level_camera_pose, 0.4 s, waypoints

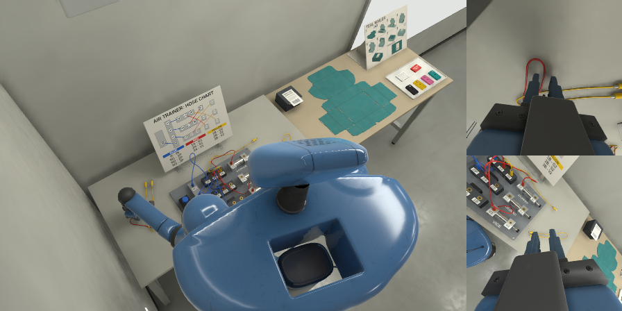R 315 1286 839, -47 74 48, 10 -50 86, 22. L -408 1558 623, 1 100 0, 13 0 99, 22. Base. Camera 1586, 3 85 53, 100 -4 0
R579821460453574548510450586022 L398890406501600500513500599022 B500500500

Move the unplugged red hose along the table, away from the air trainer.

L398893406
